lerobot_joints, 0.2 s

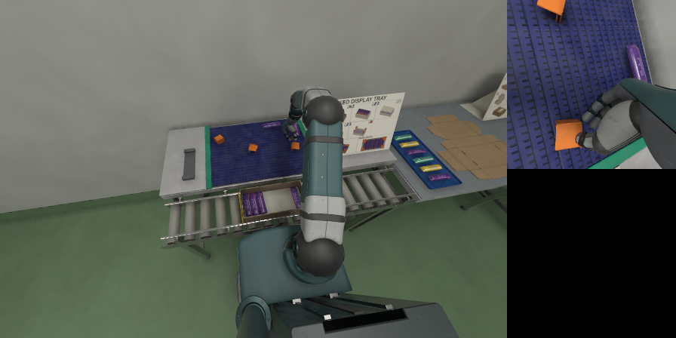R joints 11 54 69 51 -48, 651 -135 923, -39 -38 -84, 70 47 -54, 18, tips 15 30 124, 21 63 125, 4 63 125. Torso joints 670. Base. Head -7 56. Camera 11 165 1610, 56 -7 -83, -12 -99 0
{"j1.pos": 11.4, "j2.pos": 54.1, "j3.pos": 69.0, "j4.pos": 50.6, "j5.pos": -48.4, "grip.pos": 19, "thumb_x.pos": 15.1, "thumb_y.pos": 30.1, "thumb_z.pos": 124.4, "index_x.pos": 21.4, "index_y.pos": 63.1, "index_z.pos": 125.4, "middle_x.pos": 3.8, "middle_y.pos": 63.0, "middle_z.pos": 125.4, "t1.pos": 670.5, "forward.pos": 0.0, "left.pos": 0.0, "turn_left.pos": 0.0, "pan.pos": -6.9, "tilt.pos": 55.9}

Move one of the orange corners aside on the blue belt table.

{"j1.pos": 11.8, "j2.pos": 53.2, "j3.pos": 68.4, "j4.pos": 52.1, "j5.pos": -45.6, "grip.pos": 18, "thumb_x.pos": 15.2, "thumb_y.pos": 30.7, "thumb_z.pos": 124.0, "index_x.pos": 21.3, "index_y.pos": 62.4, "index_z.pos": 125.7, "middle_x.pos": 3.8, "middle_y.pos": 63.1, "middle_z.pos": 125.7, "t1.pos": 670.3, "forward.pos": 0.0, "left.pos": 0.0, "turn_left.pos": 0.0, "pan.pos": -6.9, "tilt.pos": 55.9}
